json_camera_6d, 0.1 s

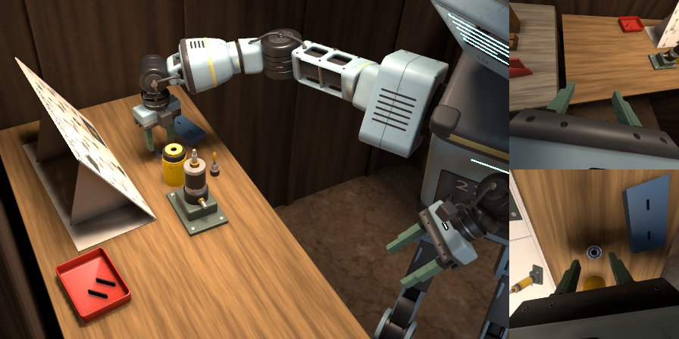R -244 -74 1570, -2 73 68, 77 -42 48, 52. L 264 169 1085, -73 58 37, -16 -67 72, 68. Base. Camera 1078, 4 -73 -68
{"right": {"position": [-0.244, -0.074, 1.570], "rotation": [-0.642, -0.531, 0.552, 0.766, -0.423, 0.485], "gripper": 0.052}, "left": {"position": [0.264, 0.169, 1.085], "rotation": [-0.663, -0.468, -0.584, -0.164, -0.671, 0.724], "gripper": 0.068}, "base": [0.000, 0.000, 0.000]}

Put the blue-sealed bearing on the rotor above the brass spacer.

{"right": {"position": [-0.245, -0.062, 1.582], "rotation": [-0.633, -0.541, 0.554, 0.774, -0.411, 0.482], "gripper": 0.052}, "left": {"position": [0.264, 0.169, 1.085], "rotation": [-0.663, -0.468, -0.584, -0.164, -0.671, 0.723], "gripper": 0.068}, "base": [0.000, 0.000, 0.000]}
